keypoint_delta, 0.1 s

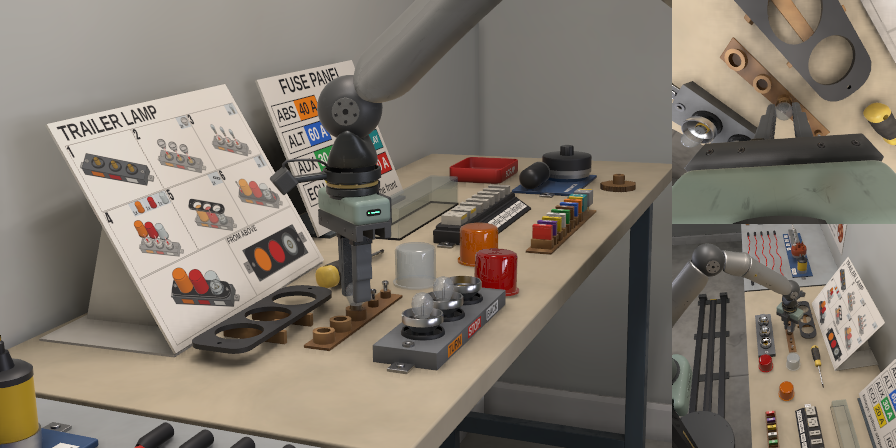R 11 383 1276, 0 100 0, -41 0 91, 23. Camera 425, -1 23 97, 100 4 0

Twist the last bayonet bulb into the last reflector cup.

R501483500498500506502500495
